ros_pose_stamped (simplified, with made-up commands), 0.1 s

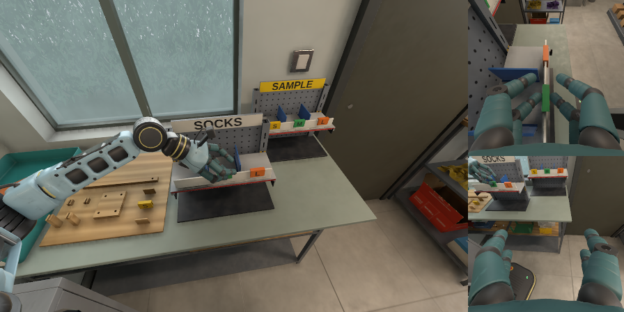R 182 -401 267, 79 39 -48, 42 -90 -5, 112, tips 19 -66 131, 19 66 131, -19 66 131, -19 -66 131. L 485 105 210, 27 -71 -66, -94 -34 -1, 28, tips 18 23 131, 19 -22 131, -19 -14 133, -19 14 133. Base. Head 11 44. Camera 132 16 611, 71 14 -69, 19 -98 0
right_pose: {position: {x: 0.1819, y: -0.4012, z: 0.2672}, orientation: {x: -0.841, y: -0.175, z: -0.495, w: 0.131}}
right_gripper: {position: 0.1117}
right_thumb: {thumb_x: 0.0186, thumb_y: -0.0659, thumb_z: 0.1312}
right_index: {index_x: 0.0186, index_y: 0.0657, index_z: 0.1312}
right_middle: {middle_x: -0.0186, middle_y: 0.0657, middle_z: 0.1312}
right_ring: {ring_x: -0.0186, ring_y: -0.0657, ring_z: 0.1312}
left_pose: {position: {x: 0.4848, y: 0.1055, z: 0.2102}, orientation: {x: 0.745, y: -0.523, z: 0.343, w: 0.233}}
left_gripper: {position: 0.0285}
left_thumb: {thumb_x: 0.0183, thumb_y: 0.0226, thumb_z: 0.1314}
left_index: {index_x: 0.0186, index_y: -0.0221, index_z: 0.1310}
left_middle: {middle_x: -0.0186, middle_y: -0.0144, middle_z: 0.1331}
left_ring: {ring_x: -0.0186, ring_y: 0.0139, ring_z: 0.1332}
base: {forward: 0.0000, left: 0.0000, turn_left: 0.000}
head: {pan: 0.191, tilt: 0.766}

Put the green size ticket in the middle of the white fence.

right_pose: {position: {x: 0.1818, y: -0.4016, z: 0.2672}, orientation: {x: -0.840, y: -0.175, z: -0.496, w: 0.131}}
left_pose: {position: {x: 0.4781, y: 0.1252, z: 0.2467}, orientation: {x: 0.745, y: -0.523, z: 0.343, w: 0.233}}
left_gripper: {position: 0.0266}
left_thumb: {thumb_x: 0.0183, thumb_y: 0.0216, thumb_z: 0.1314}
left_index: {index_x: 0.0186, index_y: -0.0201, index_z: 0.1310}
left_middle: {middle_x: -0.0186, middle_y: -0.0168, middle_z: 0.1330}
left_ring: {ring_x: -0.0186, ring_y: 0.0169, ring_z: 0.1322}
base: {forward: 0.0001, left: 0.0001, turn_left: 0.000}
